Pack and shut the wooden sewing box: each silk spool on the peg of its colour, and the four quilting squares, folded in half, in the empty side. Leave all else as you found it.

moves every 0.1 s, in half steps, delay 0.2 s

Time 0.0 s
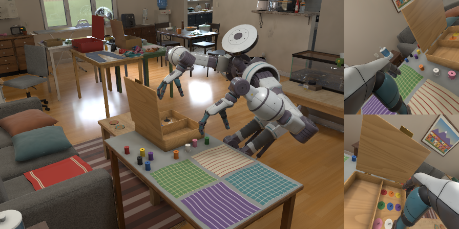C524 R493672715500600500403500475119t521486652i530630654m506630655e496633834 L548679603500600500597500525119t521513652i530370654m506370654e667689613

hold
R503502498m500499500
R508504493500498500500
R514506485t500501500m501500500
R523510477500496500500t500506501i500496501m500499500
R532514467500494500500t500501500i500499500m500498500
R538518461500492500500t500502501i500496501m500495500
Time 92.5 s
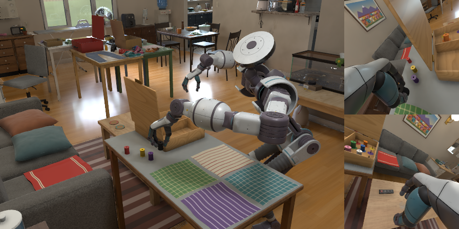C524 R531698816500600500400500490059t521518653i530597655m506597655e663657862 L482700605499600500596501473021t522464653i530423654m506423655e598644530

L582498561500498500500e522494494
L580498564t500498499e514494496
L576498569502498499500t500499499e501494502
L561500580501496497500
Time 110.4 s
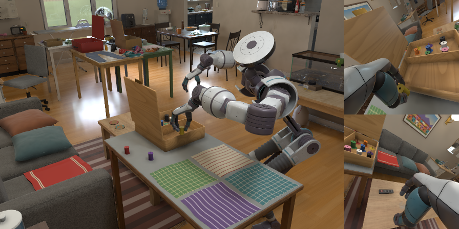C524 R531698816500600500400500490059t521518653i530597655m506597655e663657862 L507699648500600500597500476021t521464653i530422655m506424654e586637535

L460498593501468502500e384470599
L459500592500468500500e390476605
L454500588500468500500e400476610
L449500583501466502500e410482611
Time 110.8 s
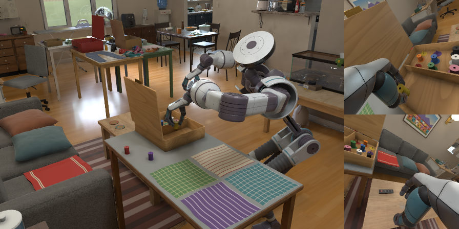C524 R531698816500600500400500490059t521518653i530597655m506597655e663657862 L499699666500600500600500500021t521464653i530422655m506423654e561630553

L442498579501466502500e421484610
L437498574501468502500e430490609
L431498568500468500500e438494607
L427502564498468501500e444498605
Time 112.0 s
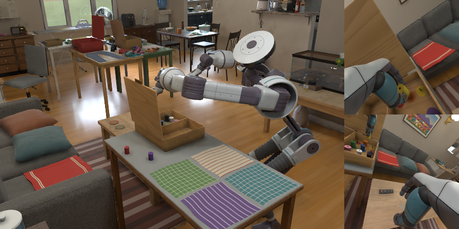C524 R531698816500600500400500490059t521518653i530597655m506597655e663657862 L454699709502600500574499567021t521464653i530422655m506423654e522629624

L482546508
L493544500
L499534498501500502500
L500522500
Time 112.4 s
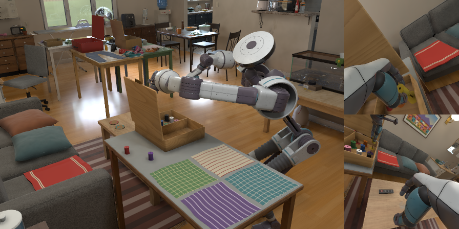C524 R531698816500600500401500490059t521518653i530597655m506597655e663657862 L449708713501600500570499571021t521464653i530422655m506423654e520635631

hold
hold
hold
hold
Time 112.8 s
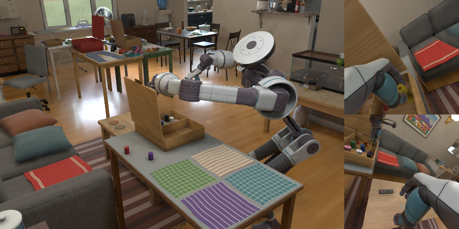C524 R531698816500600500401500490059t521518653i530597655m506597655e663657862 L449710713500600500570500571021t521464653i530422655m506423654e519636631

hold
L500502500
L500502500498498501500
L500504500
L498506501497500499500
L498510501
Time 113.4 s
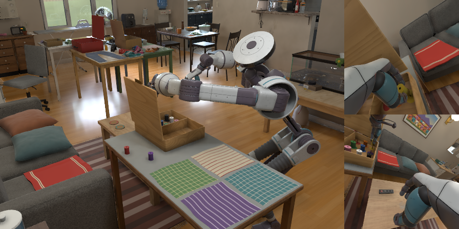C524 R531698816500600500400500490059t521518653i530597655m506597655e663657862 L449711713500600499569500572021t521464653i530422655m506423654e519637631

L498512501497500499500
L500512500e500498507
L500510500
L500510500
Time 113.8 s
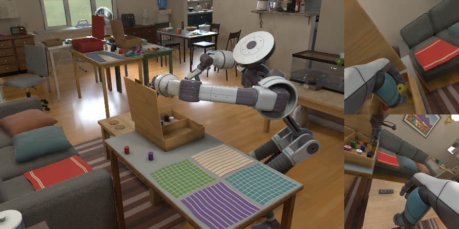C524 R531698816500600500400500490059t521518653i530597655m506597655e663657862 L449713713501600498570501572021t521464653i530422655m506423654e519637632

L500514500
L500518500
L500518500
L499516498
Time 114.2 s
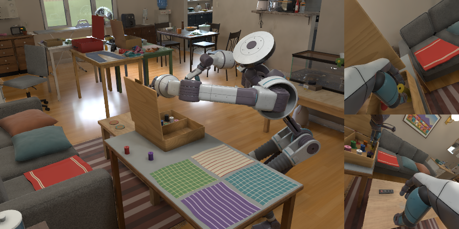C524 R531698816500600500401500490059t521518653i530597655m506597655e663657862 L449716713501600498569501572021t521464653i530422655m506423654e519638633

L499514498
L500510500
L500506500
hold
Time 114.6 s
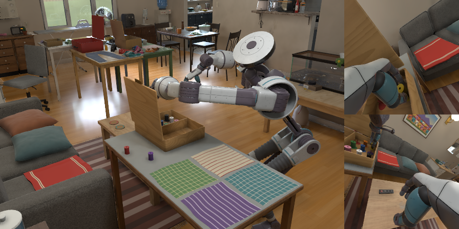C524 R531698816500600500401500490059t521518653i530597655m506597655e663657862 L449719713501600498569501572021t521464653i530422655m506423654e519640633

hold
hold
Lt500499500i500501500
Lt499500500i500501500
Lt500501500i500499500m500499500
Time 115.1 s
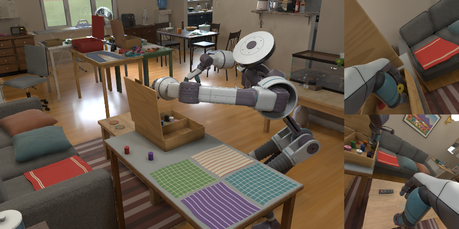C524 R531698816500600500400500490059t521518653i530597655m506597655e663657862 L449719713501600498569501572021t521464653i530422655m506423654e519641633

hold
Lt500501500i500498500m500498500
Lt500502500i500498500m500498500
Lt500505500i500494500m500493500
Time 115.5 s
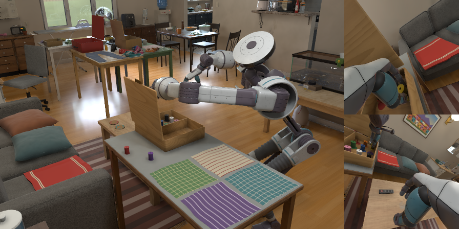C524 R531698816500600500401500490059t521518653i530597655m506597655e663657862 L449719713501600498569501572023t521465653i530421655m506423654e519641633

Lt500505500i500494499m500493500
hold
Lt501500500
Lm500499500
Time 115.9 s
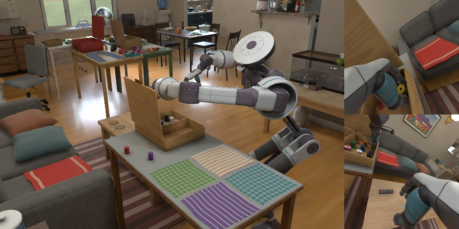C524 R531698816500600500401500490059t521518653i530597655m506597655e663657862 L449719713501600498569501572034t521470653i530415655m506416654e519641633

Lt500499500
Li500501500
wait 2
L500494500
L500486500
L500470500
L502456499e506472494
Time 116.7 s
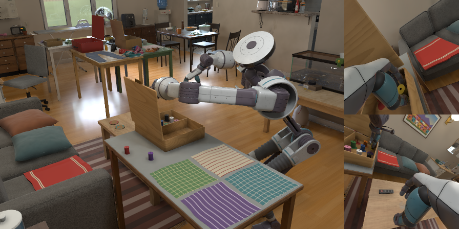C524 R531698816500600500401500490059t521518653i530597655m506597655e663657862 L449719713501600498569501572035t521469653i530415654m506414654e519640633

L505444497e508462493
L514442492500502500500t500501500i500499500m500499500
L537458476500514500500
L559474458502526499500
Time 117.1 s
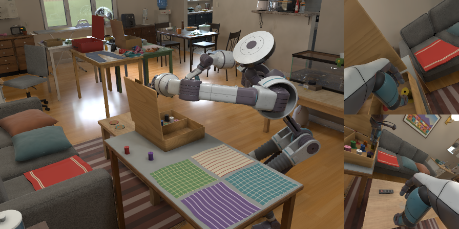C524 R531698816500600500401500490059t521518653i530597655m506597655e663657862 L449711712500600498569501572035t521469653i530415654m506414654e519635632

L573490443502532499500t500501500e525476390
L580494439502534499500t500501500i500499500m500499500e531474391
L583498439501534497500
L582496442501534497500t500501500i500498500m500499500
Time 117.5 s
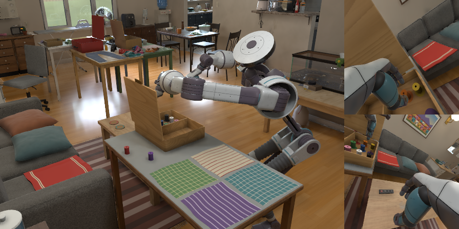C524 R531698816500600500401500490059t521518653i530597655m506597655e663657862 L462704704499600499581501559037t521470653i530414654m506413654e525629612

L583498439501534497500m500499500
L580498439501534497500t500502500m500499500e549496394
L577498434501532497500e556492395
L572500429501532497500i499499500m500499500e562502393
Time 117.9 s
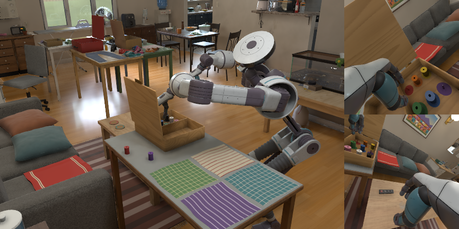C524 R531698816500600500401500490059t521518653i530597655m506597655e663657862 L476703693499600499591501540039t521471653i530412654m506412655e531627595

L565498425501532497500e571508388
L561502418501532497500t500501500i500499500m500499500e581510389
L551498414499530498500
L548500409499528498500t500502500i500499500m500499500
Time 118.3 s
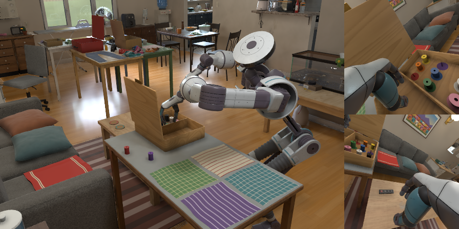C524 R531699816500600500401500490059t521518653i530597655m506597655e663657862 L491703680500600500598500518041t521473653i530411654m505411655e543628574

L543502407499528498500e606526393
L539502405502528499500i500499500m500498500e618528398
L539500405501528497500i500499500e623530406
L539500405499528498500t501501500i500499500e627532416
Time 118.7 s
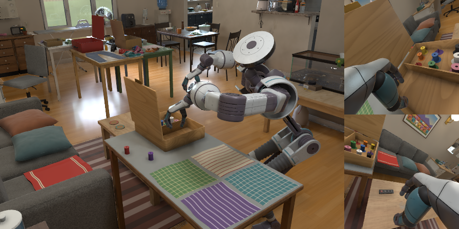C524 R531698816500600500401500490059t521518653i530597655m506597655e663657862 L501703662500600499600500498043t521474653i530410654m505410655e563631552

L535500405499530498500i500499500e630532425
L526500403499530498500i500499500m500499500
L508502403499528498500t500501500
L486504406499524498500
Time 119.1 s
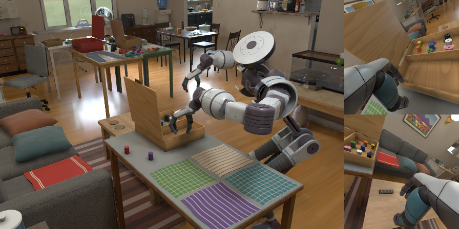C524 R531698816500600500401500490059t521518653i530597655m506597655e663657862 L509703643500600500597500477046t521475653i530409654m505409655e588637534

L461504414501518497500
L443504422500512500500i500499500
L427504432500508500500e498500501
L421506437500506500500e481492507
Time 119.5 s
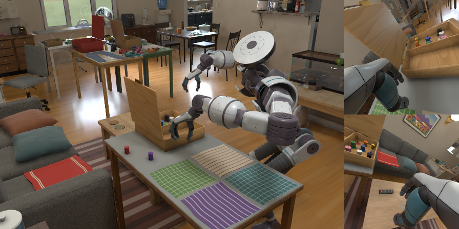C524 R531698816500600500401500490059t521518653i530597655m506597655e663657862 L508703624500600500592500461047t521476653i530409654m505408655e607644527

L415504443500506500500
L415504450498506501500
L410508474498506501500
L408508501498504501500e424488529
